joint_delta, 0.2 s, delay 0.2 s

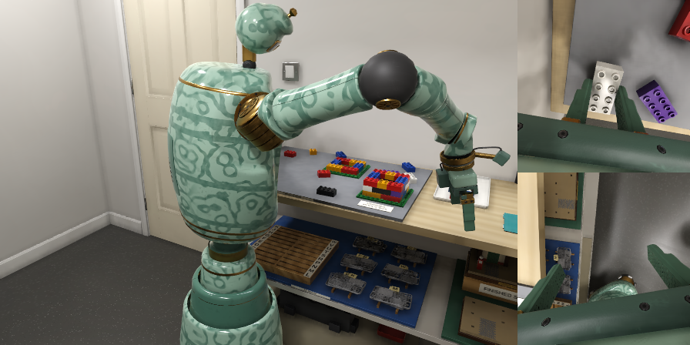R joints -38 127 29 105 115 -59 78, 519 -362 163, 26 -1 -97, -36 -93 -9, 110. L joints 3 76 7 61 109 -102 -39, 329 713 51, 0 0 -100, -66 -75 0, 30. Torso joints 309. Base. Camera -95 -1096 571, 16 92 -35, 98 -18 -1

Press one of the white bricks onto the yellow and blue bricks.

R501500500500501499500500 L406576492735556552996470 B500500500
